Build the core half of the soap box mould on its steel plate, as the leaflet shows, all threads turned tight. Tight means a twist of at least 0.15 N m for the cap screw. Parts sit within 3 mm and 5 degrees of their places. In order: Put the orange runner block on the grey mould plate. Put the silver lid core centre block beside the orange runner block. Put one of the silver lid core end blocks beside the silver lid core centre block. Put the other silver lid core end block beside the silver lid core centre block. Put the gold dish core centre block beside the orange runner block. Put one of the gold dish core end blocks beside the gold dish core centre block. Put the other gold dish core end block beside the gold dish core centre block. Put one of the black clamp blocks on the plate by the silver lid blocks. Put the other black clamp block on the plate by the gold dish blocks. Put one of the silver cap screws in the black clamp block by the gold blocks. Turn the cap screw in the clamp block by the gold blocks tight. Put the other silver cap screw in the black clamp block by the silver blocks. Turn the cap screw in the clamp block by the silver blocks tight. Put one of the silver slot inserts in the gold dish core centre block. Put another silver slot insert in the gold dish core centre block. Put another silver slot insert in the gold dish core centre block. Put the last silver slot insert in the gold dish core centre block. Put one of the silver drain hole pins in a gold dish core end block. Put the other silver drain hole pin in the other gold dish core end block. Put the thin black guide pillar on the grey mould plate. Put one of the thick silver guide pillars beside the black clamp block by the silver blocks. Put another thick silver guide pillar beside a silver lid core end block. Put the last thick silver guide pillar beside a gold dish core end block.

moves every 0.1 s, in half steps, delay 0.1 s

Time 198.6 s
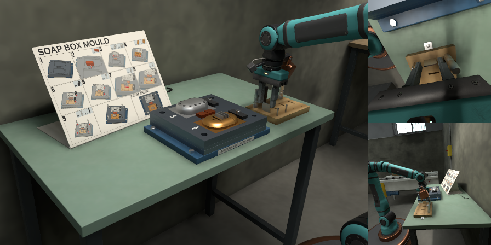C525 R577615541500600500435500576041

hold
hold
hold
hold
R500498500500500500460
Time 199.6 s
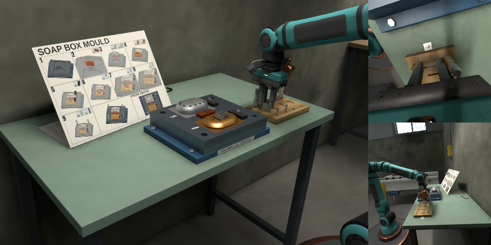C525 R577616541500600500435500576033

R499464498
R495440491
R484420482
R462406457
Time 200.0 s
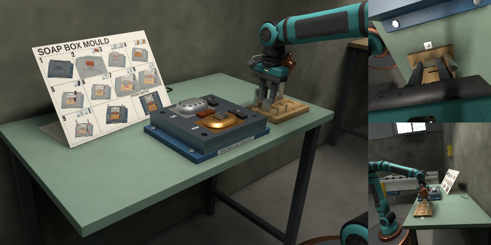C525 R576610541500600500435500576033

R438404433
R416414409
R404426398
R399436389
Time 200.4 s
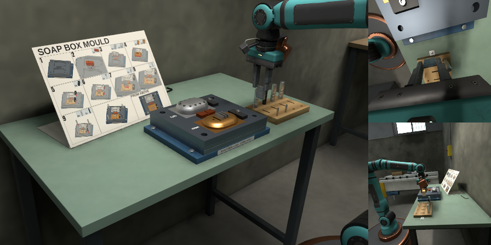C525 R566596530501600501436500576033

R397440387
R397446387
R397452387
R397464389
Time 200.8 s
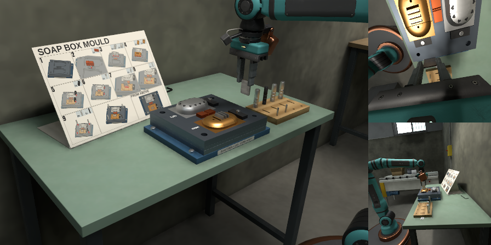C525 R549586512501600501436500576033

R400478392
R409508402
R422534417
R447558443
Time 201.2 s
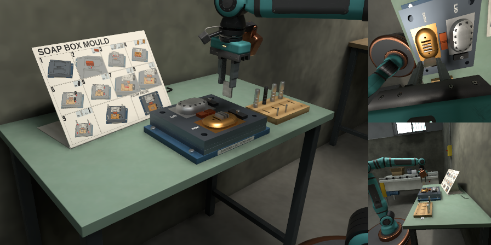C525 R533584495501600501435500576033

R469564468
R488554487499500502500
R498540494
hold
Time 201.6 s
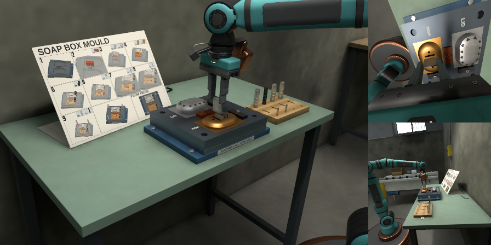C525 R527593489500600500435500576033

hold
hold
hold
R500502500
R500506500501500498500
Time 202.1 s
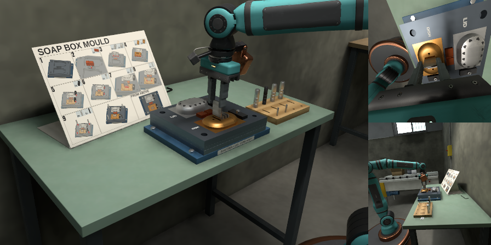C525 R527595489500600500435500576033

R500510500
R500514500
R502520499
R502528499
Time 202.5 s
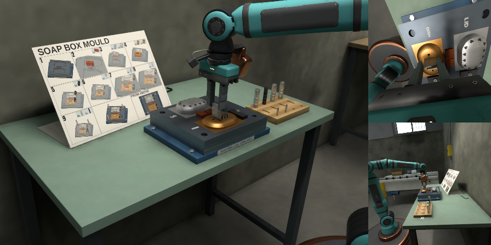C525 R527598489501600501435500576033

R502536499
R502542499
R502536499
R502528499
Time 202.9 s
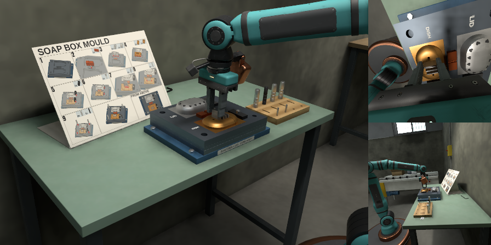C525 R527604489501600501435500576033

R502516499
hold
hold
R502500499500500500510
R502500499500500500508
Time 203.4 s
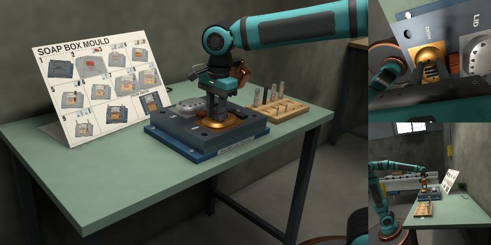C525 R527606489501600501435500576033

hold
hold
R502498499
R502484499
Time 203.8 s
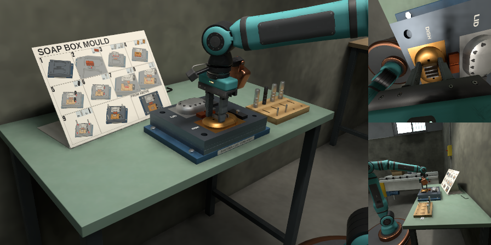C525 R527607489501600501435500576041

R504466501
R519440513
R540424529501500502495
R575434554
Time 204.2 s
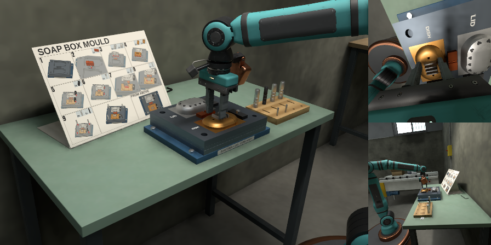C525 R528602490501600501435500576041

R605454577501500502493
R627484593500500500500
R633504599500500500497
R635518601
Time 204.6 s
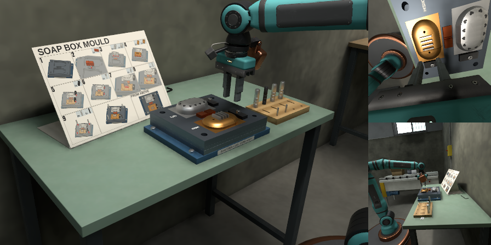C525 R542594501500600501435499576033

R637522600502500499497
R637524600
R637524600501500498497
R635528599
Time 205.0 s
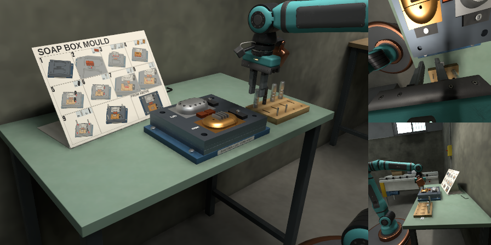C525 R564597518499600500435499576027

R632532598
R622544590
R606556579502500499500
R576566556
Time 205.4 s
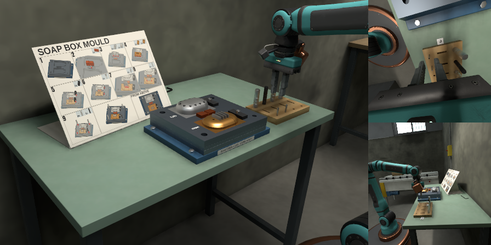C525 R585602534500600500435500576024

R548568533502500499497
R526558515
R510542505
R504524501
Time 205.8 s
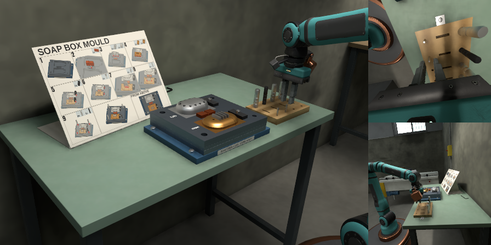C525 R595613541499600500435500576021

hold
hold
hold
hold
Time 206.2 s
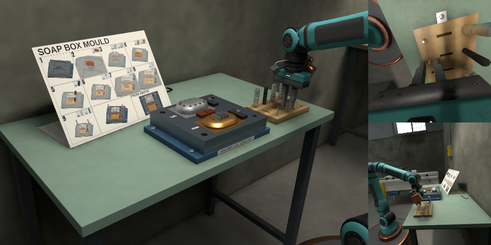C525 R595616542500600501435499576021

hold
hold
R499498498500500500479
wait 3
R502490499
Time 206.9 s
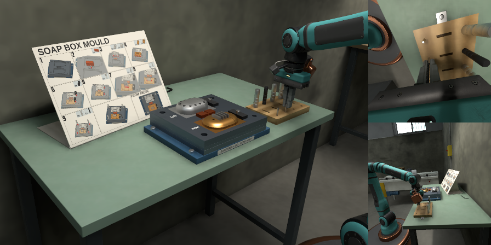C525 R595616542500600500435500576005

R502476499
R499456496
R494432494
R477416480
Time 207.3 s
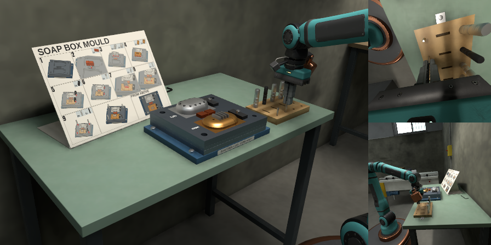C525 R595612541500600500435500576005

R450406461
R423410440
R401422424
R388442413
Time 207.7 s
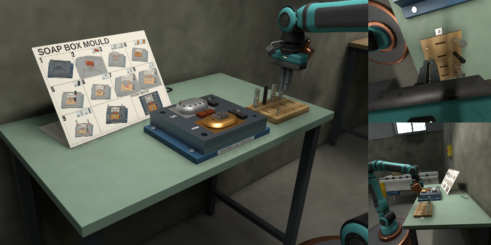C525 R587598535500600501435499576005

R382456408
R379466405
R377472406
R376476404
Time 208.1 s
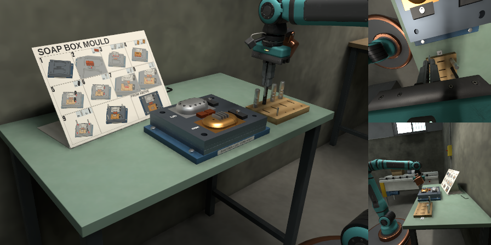C525 R567590521501600501435499576005

R376478404
R382486408
R393500416
R415518434
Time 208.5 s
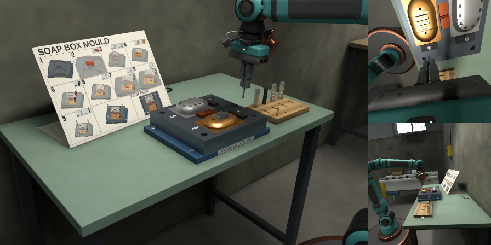C525 R548587506501600501435499576005

R442538455
R469546474
R488540487
R496526495
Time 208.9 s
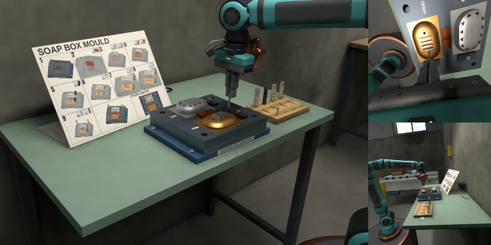C525 R538593498500600501435500576005

hold
hold
hold
hold
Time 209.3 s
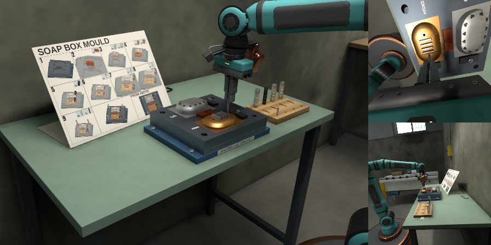C525 R538596498500600500435500576005

R502500501
R502504501
R502508501
R502514499
R502522499
R502530499
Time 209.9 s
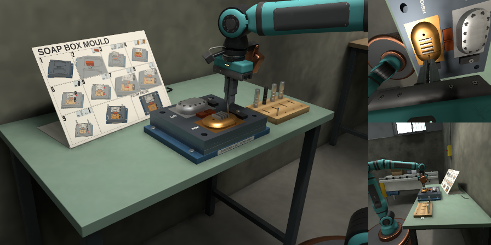C525 R538597498500600500435500576005

R502536499
R502540499
R502536499
R501528498
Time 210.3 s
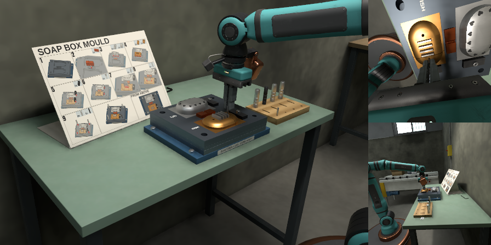C525 R538603499500600500435500576005

R501516498
hold
hold
R500500500
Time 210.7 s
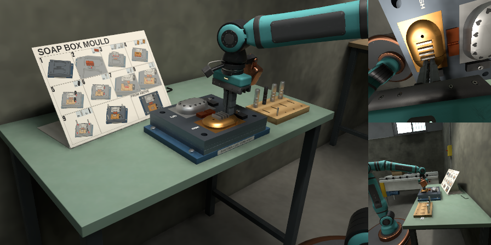C525 R538607498500600500435500576005

hold
hold
R502500499502500499510
hold
hold
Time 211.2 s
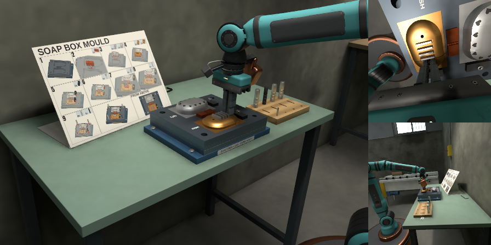C525 R538607498500600501435500576014

R502500499500500500500
R502492499
R502476499
R512456505
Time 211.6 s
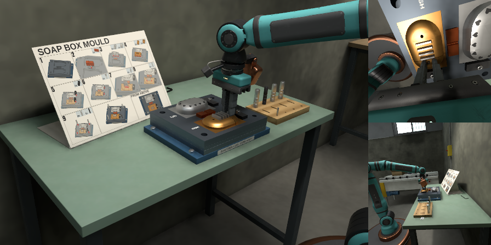C525 R538606499500600501435500576015

R531436518
R560440540500500500503
R593460566
R618488583
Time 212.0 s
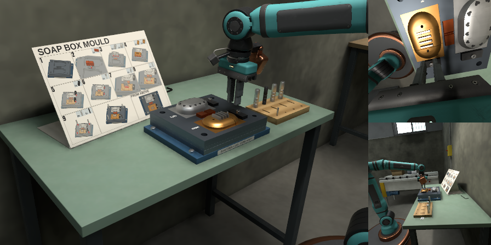C525 R543597502500600501435500576018

R631510594
R636522594500500500500
R636530594
R627542589500500500503
